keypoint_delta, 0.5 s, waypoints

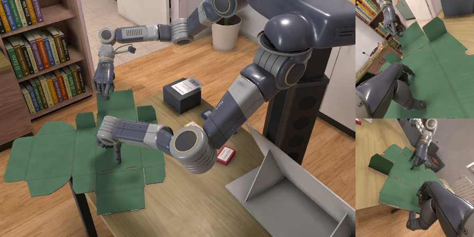R -283 843 1120, -1 100 -10, -8 -10 -99, 27, tips 16 18 106, 16 77 107, 6 44 74, -10 40 66, -21 39 59. L -232 887 856, -1 100 1, 37 1 -93, 51, tips 15 0 124, 15 -88 125, 6 -44 73, -10 -41 65, -21 -40 59. Base. Camera 903, -1 65 76, 100 1 0

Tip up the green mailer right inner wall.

R511506426502500495503501504t501502498i500500500m500500500r500500500l501500500 L502517496499501504502500496t500496500i500498500m500500499r500500500l500500500 B500500501
